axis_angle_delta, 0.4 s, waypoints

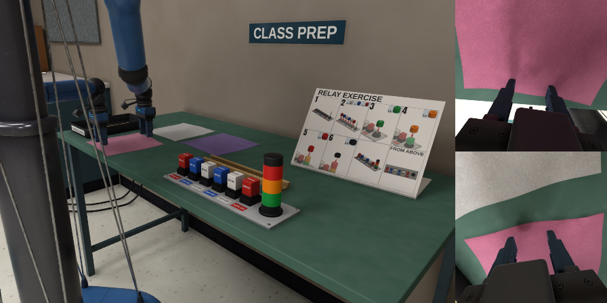R 546 -95 30, 0 0 -100, -71 -71 0, 52. L 401 50 29, 0 0 -100, -71 -70 0, 52. Base. Camera -902 -615 436, 94 10 -31, 10 -99 1

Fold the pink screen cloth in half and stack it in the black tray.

right position: 0.1 0.0 -1.5; rotation: 0.54 0.34 -0.77 0.6
left position: -0.1 0.0 -1.5; rotation: -0.29 -0.95 0.10 0.2
base: 0.0 0.0 0.0
